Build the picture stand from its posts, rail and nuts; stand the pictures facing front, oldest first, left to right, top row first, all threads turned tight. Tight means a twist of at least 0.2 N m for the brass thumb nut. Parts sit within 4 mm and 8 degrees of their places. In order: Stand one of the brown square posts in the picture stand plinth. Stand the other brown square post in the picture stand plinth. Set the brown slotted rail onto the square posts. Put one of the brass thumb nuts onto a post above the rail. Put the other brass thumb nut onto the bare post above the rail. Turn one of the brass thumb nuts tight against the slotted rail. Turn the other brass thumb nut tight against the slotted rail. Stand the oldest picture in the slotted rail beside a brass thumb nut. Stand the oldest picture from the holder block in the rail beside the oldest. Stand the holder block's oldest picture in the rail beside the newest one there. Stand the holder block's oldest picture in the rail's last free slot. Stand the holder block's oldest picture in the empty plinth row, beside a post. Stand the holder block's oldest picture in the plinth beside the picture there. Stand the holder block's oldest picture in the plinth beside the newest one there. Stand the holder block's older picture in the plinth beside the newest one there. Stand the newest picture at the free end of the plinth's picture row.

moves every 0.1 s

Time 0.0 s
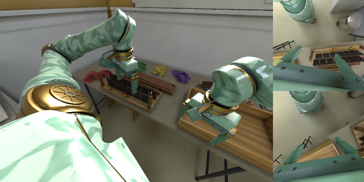C543 R553587287500600499439500579110e592524227 L489571331501600501439500580110e421541340

hold
hold
R500501500e499499500 Le498496499
Re498497500 L500501500e496491497
Re497495499 Le495486496
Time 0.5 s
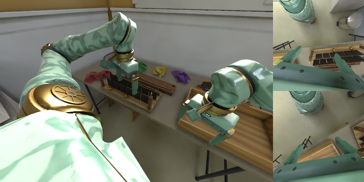C543 R553590288500600499439500579110e593525227 L489573332501600500439500580110e421541340

Re497494499 Le495484496
Re496493499 Le495482496
Re496492499 L500500499e495482496
Re496492499 Le495482496
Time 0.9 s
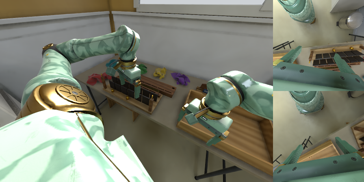C543 R556597290500600499439500579110e594530229 L492581334501600500439500580110e421542341

Re496492499 Le496483497
Re496492499 L500499500e497484497
Re496492499 Le497486498
R500499499e496493499 L500499499e498488498
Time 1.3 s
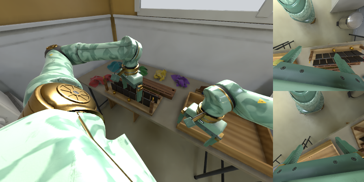C543 R558605291500600499439500579110e594534230 L494589335501600500440500580110e422543341

Re497495499 L499498499e498491498
R500498500e498496499 Le499494499
R500499500
hold
